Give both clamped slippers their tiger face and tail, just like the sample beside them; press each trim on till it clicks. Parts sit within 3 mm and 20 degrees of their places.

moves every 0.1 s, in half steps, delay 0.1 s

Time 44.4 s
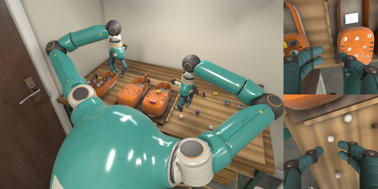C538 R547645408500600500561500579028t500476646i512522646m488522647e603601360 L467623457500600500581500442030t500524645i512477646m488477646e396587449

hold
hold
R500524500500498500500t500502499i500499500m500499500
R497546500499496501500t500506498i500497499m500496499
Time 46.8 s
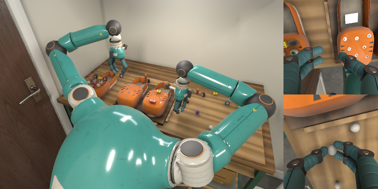C538 R540648411500600500555500584009t500487645i512513646m488513646e599604366 L467623457500600500581500442030t500524645i512477646m488477646e396587449

R436428523500488500500e448426541
R424444525500486500500e442436544
R414458529501484501500
R412474532499484501500
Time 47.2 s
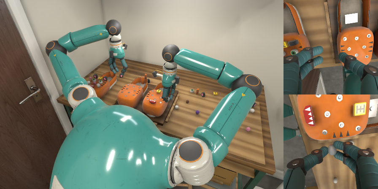C538 R523636416500600500545500589009t500487645i512513646m488513646e586592377 L467623457500600500581500442030t500524645i512477646m488477646e396587449

R413476533500484500500
R426482527500486500500
R443486519501490501500
R470492509501494501500
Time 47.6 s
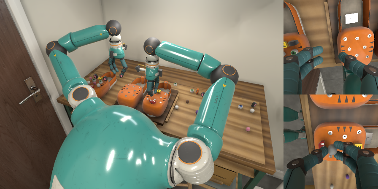C538 R507632421500600499536501593009t500487645i512514647m488513646e571588386 L467623457500600500581500442030t500524645i512477646m488477646e396587449

R490498504
hold
hold
R494512503
R487522504
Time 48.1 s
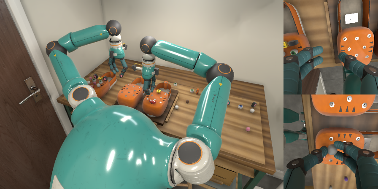C538 R506631422500600500535500594010t500487645i512514647m488513646e570589387 L467623457500600500581500442030t500524645i512477646m488477646e396587449

R491526503
R497526500
R499522499
R500516500
